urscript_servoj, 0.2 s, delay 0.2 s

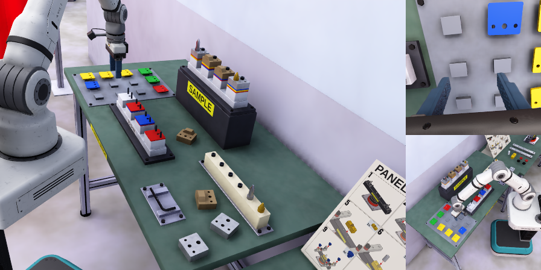R joints -17 37 99 -1 44 51, 590 157 91, 0 -1 -100, 55 83 -1, 65. Torso joints 556. Base. Camera -458 -724 691, 77 35 -53, 48 -87 13
servoj([-0.2900, 0.6517, 1.7341, -0.0089, 0.7614, 0.8849])
rq_move(104)
set_torso([0.556])
set_base([0.000, 0.000, 0.0000])

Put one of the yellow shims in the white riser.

servoj([-0.3966, 0.8787, 1.3872, -0.0059, 0.8792, 0.9968])
set_base([0.000, 0.000, -0.0006])
